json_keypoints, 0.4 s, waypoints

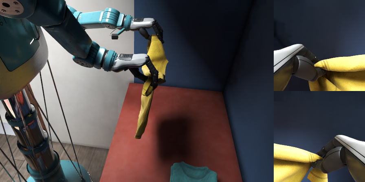R 583 -51 466, 61 0 -79, 79 0 61, 0, tips 17 39 124, 21 53 126, 3 47 125. L 582 236 466, 67 0 -74, -74 0 -67, 0, tips 19 -43 123, 22 -55 127, 4 -42 123. Base. Camera 616 -621 886, -11 77 -63, 99 15 1
{"right": {"points": [509.1, -51.8, 560.6, 574.9, -51.4, 459.8, 590.7, -51.4, 472.1], "thumb": [17.2, 39.2, 124.1], "index": [21.3, 53.3, 126.5], "middle": [3.1, 46.7, 124.8]}, "left": {"points": [501.7, 236.5, 555.2, 574.6, 236.4, 459.4, 589.5, 236.4, 472.7], "thumb": [19.2, -43.2, 123.0], "index": [22.4, -55.4, 127.1], "middle": [3.9, -42.5, 122.5]}, "base": [0.0, 0.0, 0.000]}

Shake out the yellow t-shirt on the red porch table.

{"right": {"points": [509.3, -51.8, 560.8, 575.1, -51.5, 459.9, 590.9, -51.4, 472.2], "thumb": [21.1, 76.8, 103.7], "index": [18.3, 23.6, 110.7], "middle": [5.6, 35.4, 117.9]}, "left": {"points": [502.0, 236.6, 555.3, 574.8, 236.4, 459.4, 589.7, 236.4, 472.8], "thumb": [21.2, -76.8, 103.6], "index": [17.4, -22.0, 110.0], "middle": [5.6, -36.0, 117.1]}, "base": [1.0, 0.4, 0.000]}
